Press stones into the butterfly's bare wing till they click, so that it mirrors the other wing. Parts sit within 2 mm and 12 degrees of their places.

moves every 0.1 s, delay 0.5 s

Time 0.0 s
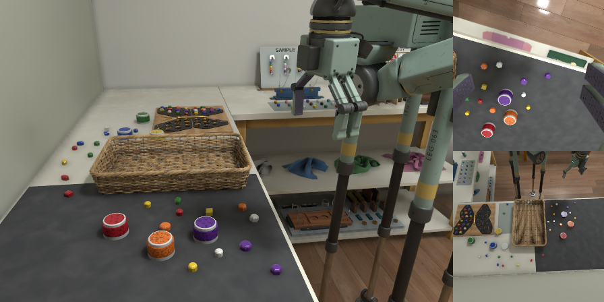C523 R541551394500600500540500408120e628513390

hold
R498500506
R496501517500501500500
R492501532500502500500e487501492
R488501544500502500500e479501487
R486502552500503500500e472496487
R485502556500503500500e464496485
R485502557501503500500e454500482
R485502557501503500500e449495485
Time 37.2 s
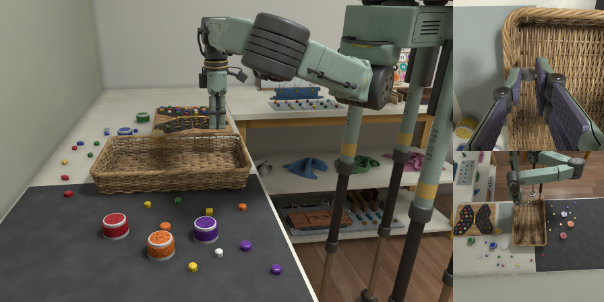C523 R493581491501600499511499401016e519520405

R484500557
R484501556
R484504557
R484509555
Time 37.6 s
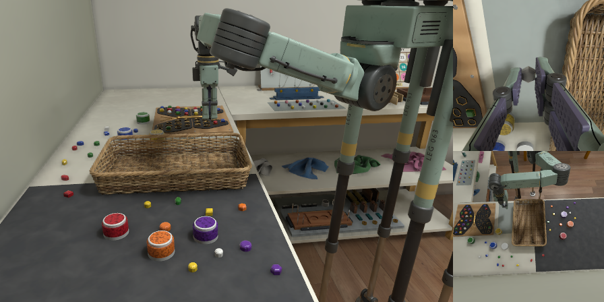C523 R487582514501600499512499401016e506518426

R485521547500499501500
R487533538
R492535522
R496530508
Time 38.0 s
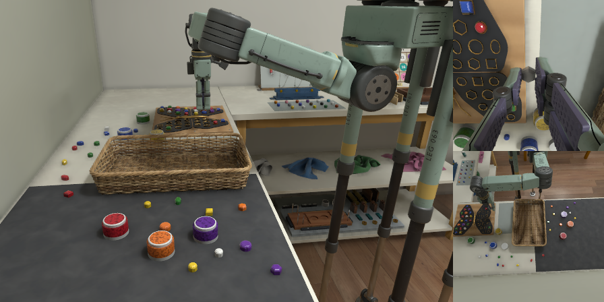C523 R480582541501600500512500401016e498520456

R498518500
hold
hold
R500500500
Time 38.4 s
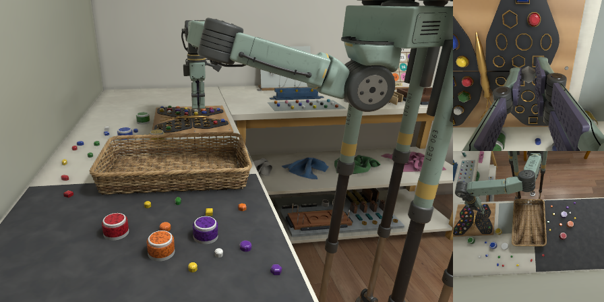C523 R475591559501600499513499401016e497528473

R500501500
R500505500
R500509500
R500510500
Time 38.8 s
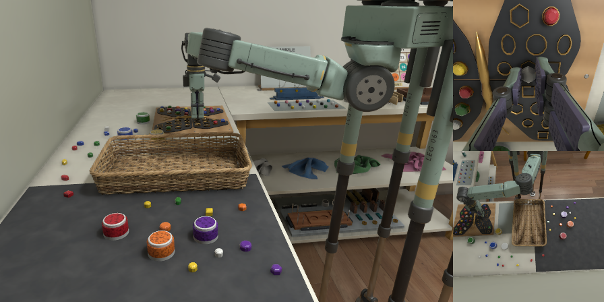C523 R474597560500600500513500401016e496530473

R499509499
R499511499
R500513500
R500513500
R500512500
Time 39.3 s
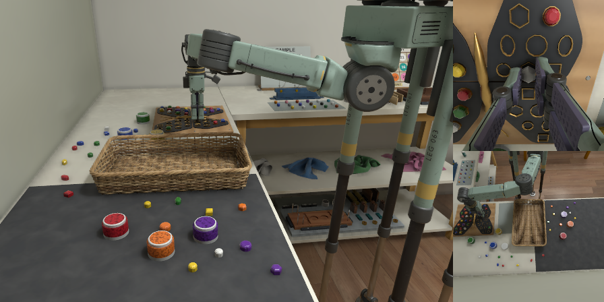C523 R474600560500600500513500401016e496532473

R500508500
R500503500
R500502500
hold
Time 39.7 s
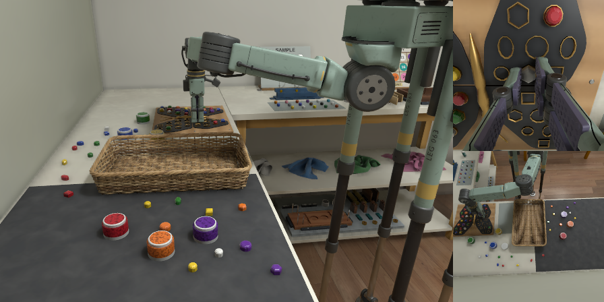C523 R474601560500600500513500401016e496532473

hold
R500502500500500500510
R500502500500500500505
hold
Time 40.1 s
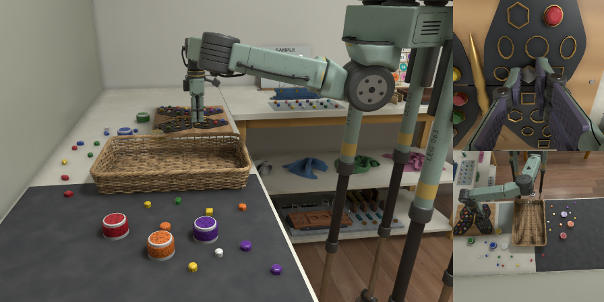C523 R474601560500600500513500401016e496532473

hold
hold
hold
R500490500500499500500
R500477498500498500507
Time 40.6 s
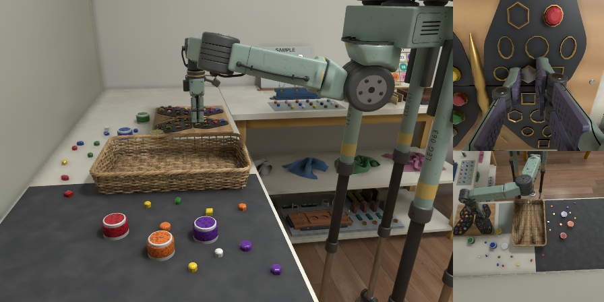C523 R474602560500600500513500401021e496532473

R502462490500497500500
R505457479500496500500
R509463465500495500500
R512475454500495500500
R513487446500495500500
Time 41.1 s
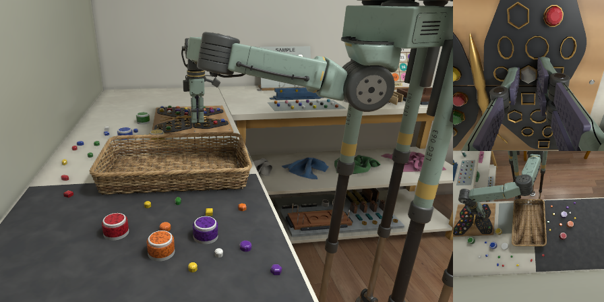C523 R474599560500600500514500401021e496530472

R514495443500495499500
R515500441499495499500
R515501443499495499500e512506445
R514501443499495499500e515509445
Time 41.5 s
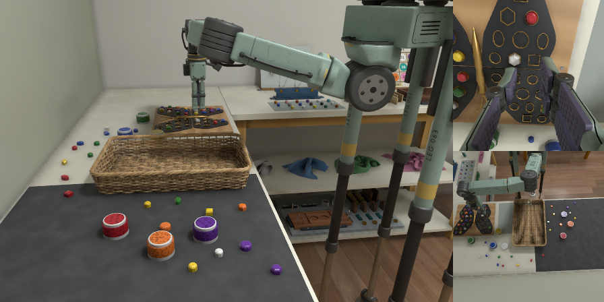C523 R476585552500600500519500402028e497523464

R514501443500495499500e520507445
R514500442500494499500e527501445
R515500442500494499500e531501448
R514501442499495499500e534503450
